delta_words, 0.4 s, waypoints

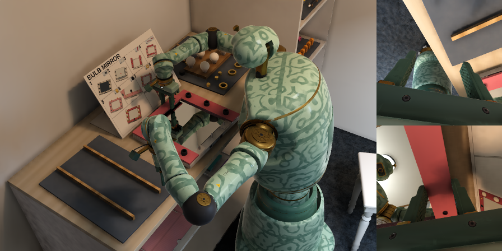R -151 1199 1436, 1 100 -1, -80 1 60, 39. L -145 1100 957, -1 100 1, -26 -1 97, 72. Base. Camera 2029, -4 68 73, 100 5 0

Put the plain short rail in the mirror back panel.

R down 11 tipaway 0 close 39 L right 1 tipaway 0 B500500501
